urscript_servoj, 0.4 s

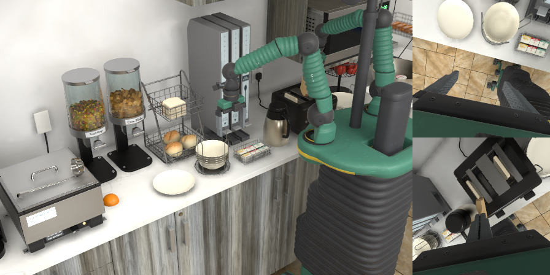R joints 1 4 8 115 5 50 29, 456 -130 325, 20 10 -97, -42 -89 -18, 1. L joints 43 8 -8 110 1 62 -50, 301 478 315, 0 0 -100, 0 -100 0, 110. Torso joints 785. Base. Camera -1173 1649 1374, 71 -50 -50, -59 -81 -2
servoj([0.0158, 0.0649, 0.1323, 1.9998, 0.0954, 0.8676, 0.5100]) # right
rq_move(252) # right
servoj([0.7422, 0.1387, -0.1314, 1.9192, 0.0197, 1.0862, -0.8802]) # left
rq_move(0) # left
set_torso([0.785])
set_base([0.000, 0.000, 0.0000])

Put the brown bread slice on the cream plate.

servoj([-0.0090, -0.0951, 0.1554, 2.1386, 0.1590, 0.8470, 0.7238]) # right
rq_move(255) # right
servoj([0.7398, 0.1414, -0.1299, 1.9168, 0.0193, 1.0856, -0.8763]) # left
set_base([0.000, 0.000, -0.0001])
